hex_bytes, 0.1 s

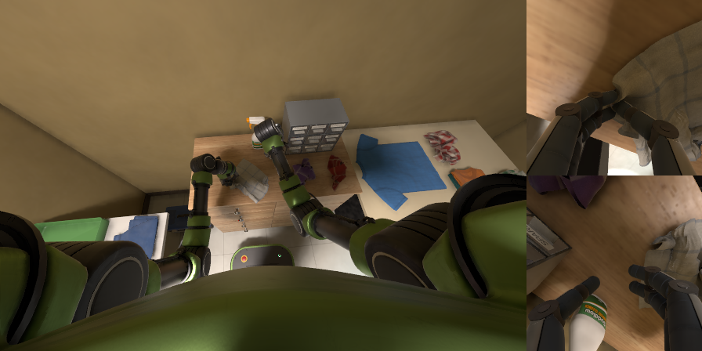R 51 729 505, 0 100 0, -54 0 -84, 36, tips 0 -27 145, 12 26 146, -12 26 146. L -166 805 378, 0 100 0, 89 0 46, 0, tips 0 7 145, 12 -5 147, -12 -4 147. Base. Camera 1015, 0 89 46, 100 0 0

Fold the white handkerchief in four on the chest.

7BA81B828800800800B668008008008008008008008008008247A48067FF80084FFFF800800800800800800800800800800800800
